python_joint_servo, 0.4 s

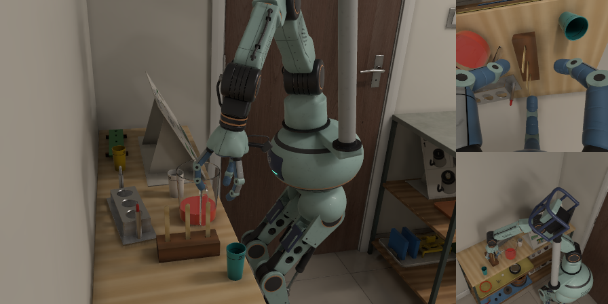R joints -55 35 80 -17 55 11, 362 474 188, 16 1 -99, 60 80 10, 66, tips 0 -41 146, 35 20 146, -35 21 147. Torso joints 269. Base. Camera 576 1390 697, -22 -89 -41, -97 23 3
arm.servo_j([-0.964, 0.612, 1.399, -0.303, 0.968, 0.194])
arm.gripper.move(0.066)
arm.move_thumb(0.000, -0.041, 0.146)
arm.move_index(0.035, 0.020, 0.146)
arm.move_middle(-0.035, 0.021, 0.147)
torso.move(0.269)
base.move(0.000, 0.000, 0.000)

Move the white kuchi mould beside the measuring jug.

arm.servo_j([-0.827, 0.412, 1.684, -0.297, 0.819, 0.183])
arm.gripper.move(0.067)
arm.move_index(0.036, 0.021, 0.146)
arm.move_middle(-0.036, 0.021, 0.147)
